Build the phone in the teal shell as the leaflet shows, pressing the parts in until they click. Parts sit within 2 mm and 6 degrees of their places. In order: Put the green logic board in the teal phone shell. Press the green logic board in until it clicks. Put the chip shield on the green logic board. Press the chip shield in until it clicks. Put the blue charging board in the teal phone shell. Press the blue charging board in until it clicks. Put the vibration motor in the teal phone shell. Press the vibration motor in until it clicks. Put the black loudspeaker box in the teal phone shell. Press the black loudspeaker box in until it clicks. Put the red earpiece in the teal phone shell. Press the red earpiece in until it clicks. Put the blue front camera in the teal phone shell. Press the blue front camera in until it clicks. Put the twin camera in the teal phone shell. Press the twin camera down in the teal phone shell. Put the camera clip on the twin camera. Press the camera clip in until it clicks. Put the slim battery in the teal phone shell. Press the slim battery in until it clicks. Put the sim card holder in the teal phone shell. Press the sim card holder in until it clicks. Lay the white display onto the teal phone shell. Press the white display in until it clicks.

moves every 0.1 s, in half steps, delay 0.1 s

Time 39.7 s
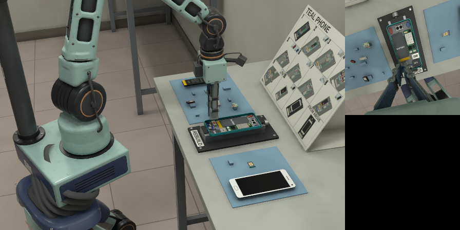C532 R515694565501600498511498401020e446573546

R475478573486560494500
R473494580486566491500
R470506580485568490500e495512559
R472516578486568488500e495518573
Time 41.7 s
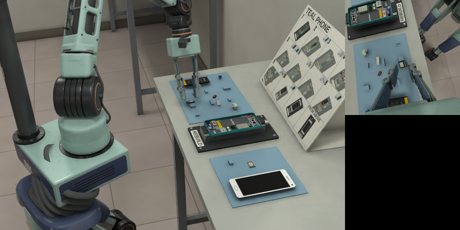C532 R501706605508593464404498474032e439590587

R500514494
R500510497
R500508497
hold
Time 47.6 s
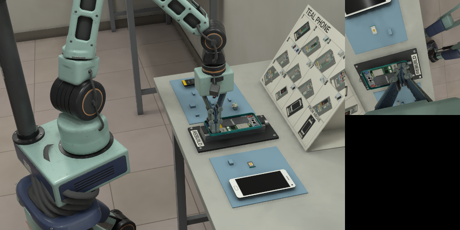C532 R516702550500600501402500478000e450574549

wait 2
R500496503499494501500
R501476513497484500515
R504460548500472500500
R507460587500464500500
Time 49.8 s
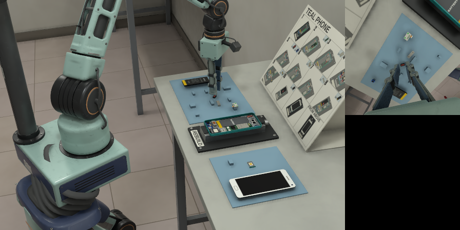C532 R522705611500600500454500411021e457587575

R496522501500502500500
R499522501
R501516501
R500510500
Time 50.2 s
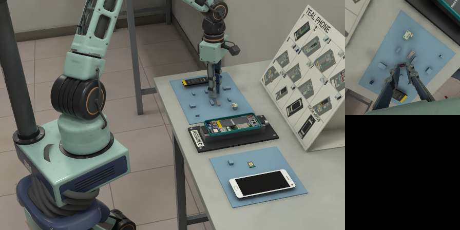C532 R521708611500600500453500412021e458588576

R500506500
hold
hold
hold
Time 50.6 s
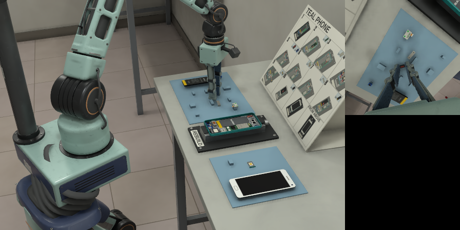C532 R521710611500600500453500412021e458588577

R500500500500500500491
hold
hold
hold
hold
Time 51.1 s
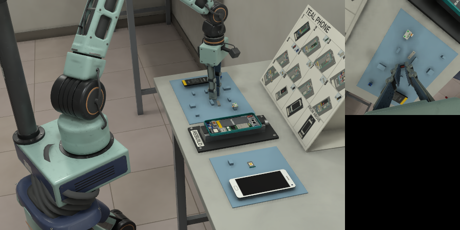C532 R521710611500600500453500412015e458589577

R500500500500500500496
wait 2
R503480494500508500500
R508458485500520500500
R521448458500532500500
R538450432500542500500
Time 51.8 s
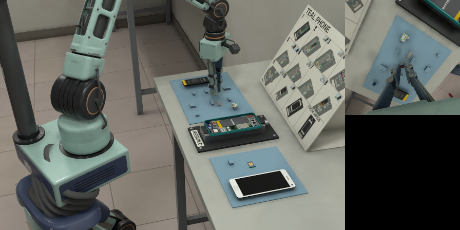C532 R523704609500600500444500417015e457587575

R547462415501546501500
R550476407500548500500
R551488405500546500500
R551496405500546500500
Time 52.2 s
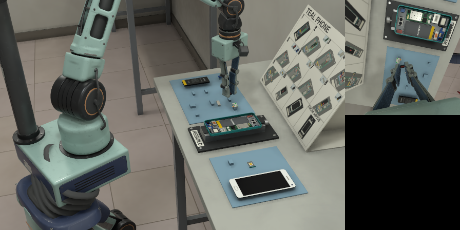C532 R533696590500600501419500442015e458584569

R550504410497546500500
R542510422497544500500
R530514444499534499500
R518514467500522500500
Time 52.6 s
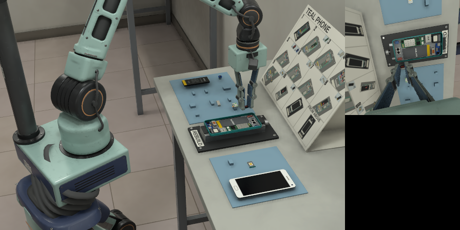C532 R543698570500600500403500474015e466586566

R509508486500510500500
R503502497
hold
hold
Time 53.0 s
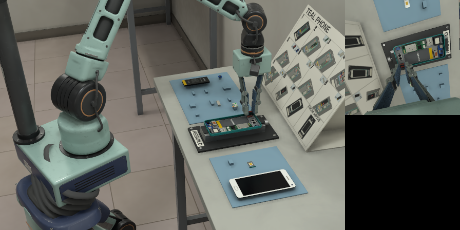C532 R544699569500600500402500479015e467587566

hold
R500504500
R499506499500502500500
R499506499
R500504500
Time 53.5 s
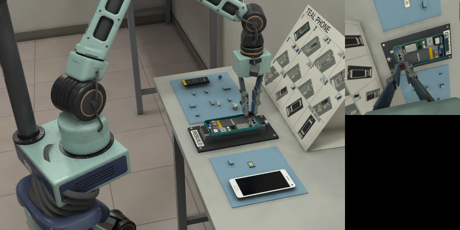C532 R544700568500600500402500479015e467587567

R499504501
hold
hold
R500500500500500500510
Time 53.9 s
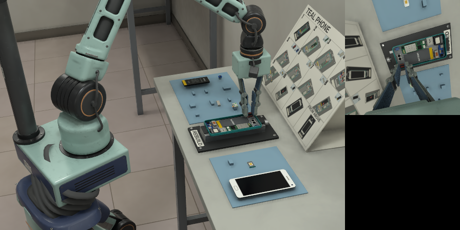C532 R544700569500600500402500480015e467587567

R501500499500500500505
hold
R500500500
hold
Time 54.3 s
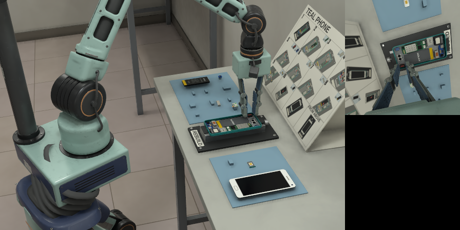C532 R544700568500600500402500480020e467587567

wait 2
R500496497
R500494494500500500480
R500498489
R500504489
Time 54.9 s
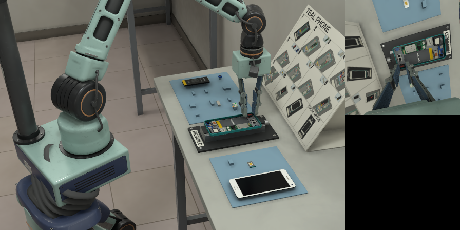C532 R544700568500600500402500479018e467587566

R500504492
R500504497
R500506500
R501512501
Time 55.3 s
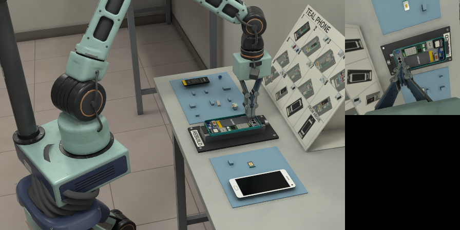C532 R544700566500600500402500480000e468587566

R501512501
R500510500
R500514500
R500516500
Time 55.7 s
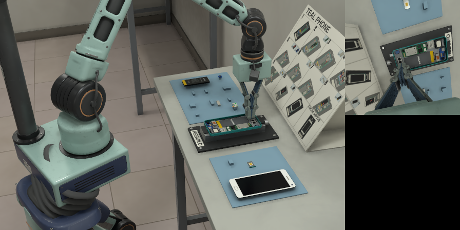C532 R544702566500600501402500479000e468587566

R500518500
hold
hold
R498496504
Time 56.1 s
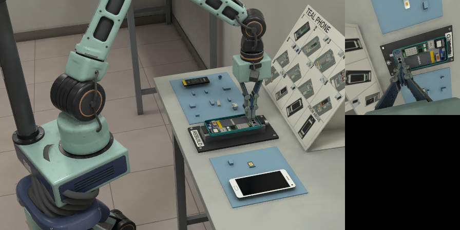C532 R544702566500600501402500479000e469587566

R495474515499500501514
R488460552
R481462589
R478478611
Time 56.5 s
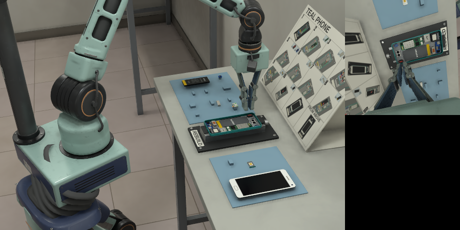C532 R542695577500600501402500479018e464586568

R476490615500502500500e476512544
R475500614
R475504614
R475508614
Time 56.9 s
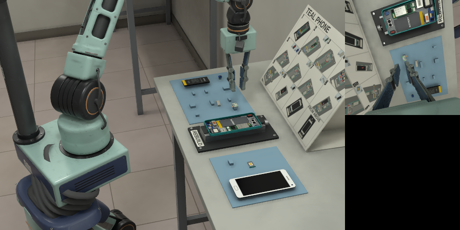C532 R537694602500600500402500480020e460590578

R476512612
R476516612
R478520611
R478524603
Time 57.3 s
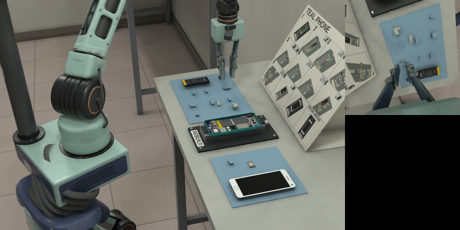C532 R532698627500600500402500480020e459597588

R480528590
R487526565
R493522534
R498512513503502500500
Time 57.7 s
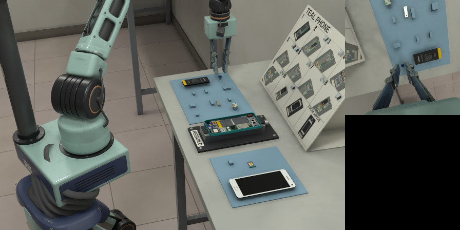C532 R529703641500600499402500480020e459605596

hold
hold
hold
hold
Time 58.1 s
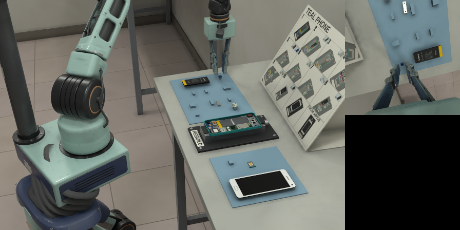C532 R529704642500600500402500481020e460605596

hold
hold
hold
R503500500
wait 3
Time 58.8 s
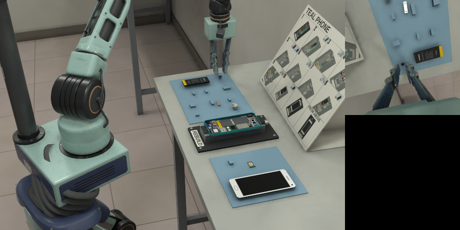C532 R529704642500600501402500481020e460605595

R500508500500496500500
R501516499500494500500
R501518499
R501514501500498500500
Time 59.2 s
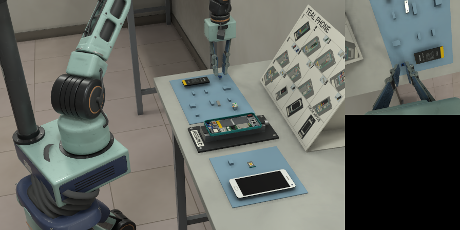C532 R529705642500600500402500479020e460605596

R499510501
R500506500
hold
hold
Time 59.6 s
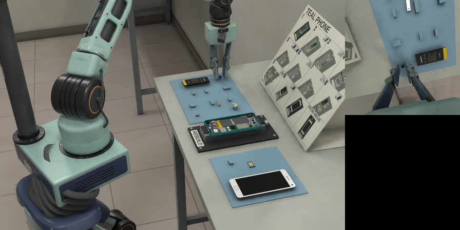C532 R529708642500600500402500478020e461606596

hold
R499500501500500500489
hold
R500500500
hold
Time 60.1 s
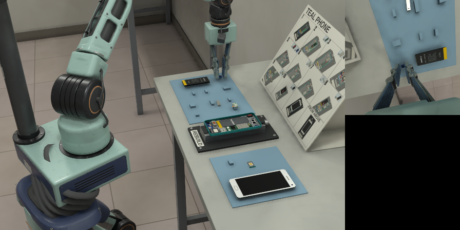C532 R529708642500600500402500478011e461606596

hold
R500500500500500500497
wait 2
R502482490
R505464476
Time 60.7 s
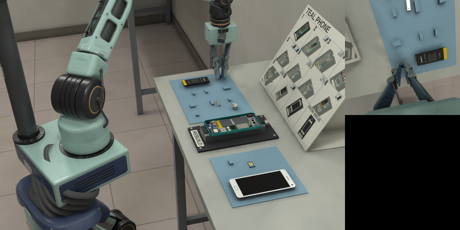C532 R529707641500600500402500478011e461606596

R512456442
R519464411
R523472396
R525480392
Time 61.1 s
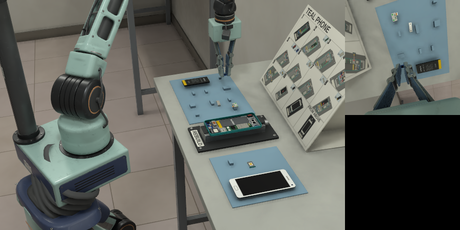C532 R533699624500600501402500478011e460596587

R523486390
R523490390497502500500
R525494389
R525496389e510482466
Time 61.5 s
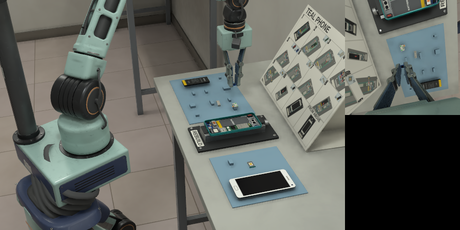C532 R538696600500600500402500479011e461589577

R523498390500500500500
R522500392
R523502390
R523506393
